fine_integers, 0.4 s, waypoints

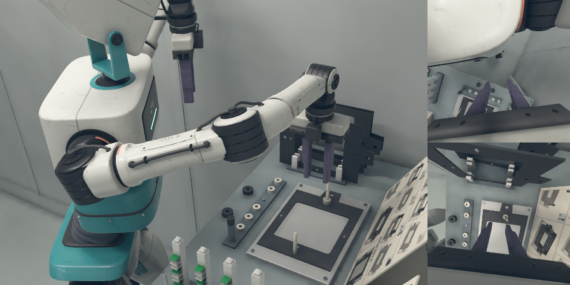R 533 -12 95, 1 0 -100, 86 -51 1, 38. L 225 120 269, 0 0 -100, 0 100 0, 48. Base. Camera 348 -1000 828, -5 84 -53, 100 2 -6
53308,-1158,9497,27246,15538,156,3791,22514,12020,26934,0,-31384,6,4801,0,0,0

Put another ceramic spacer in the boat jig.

38432,-2014,4806,27303,15573,-19,3791,22510,11992,26919,0,-31390,-9,4801,-13,-3,-2
